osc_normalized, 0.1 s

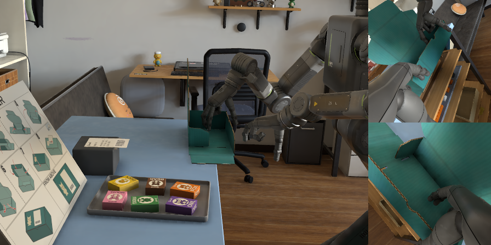R 423 -59 900, -12 -5 -99, 94 32 -13, 89, tips 15 -5 125, 24 99 126, 6 98 125, -10 41 66, -22 39 59. L 313 179 900, 19 -21 -96, -66 70 -28, 96, tips 15 12 123, 23 -106 124, 6 -106 125, -10 -40 66, -21 -39 60. Base. Camera 517 1486 1341, 2 -96 -27, -100 -3 3

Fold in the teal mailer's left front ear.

[-0.001, -0.002, -0.021, 0.000, 0.000, 0.000, -0.85, 0.000, 0.000, 0.000, 0.000, 0.000, 0.000, 0.000, 0.000, 0.000, 0.000, 0.000, 0.000, 0.000, 0.000, 0.000, 0.000, 0.000, 0.000, 0.000, 0.000, 0.000, -1.00, 0.000, 0.000, 0.000, 0.000, 0.000, 0.000, 0.000, 0.000, 0.000, 0.000, 0.000, 0.000, 0.000, 0.000, 0.000, 0.000, 0.000, 0.000]
